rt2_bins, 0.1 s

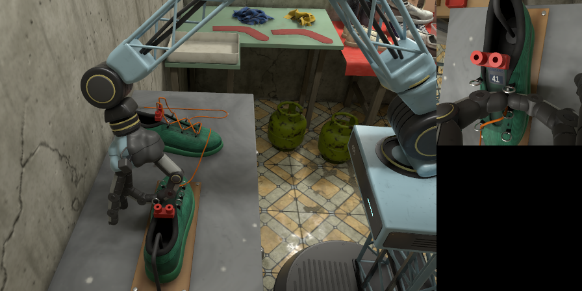R 662 203 94, -33 26 -91, 94 15 -30, 0, tips 0 -14 158, 30 102 173, 0 7 161, -30 98 174. Camera 481 700 701, 7 -75 -65, -99 -10 1

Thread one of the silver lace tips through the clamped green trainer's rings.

0 128 128 128 128 128 128 254 128 128 128 128 128 128 128 129 128 128 129 128
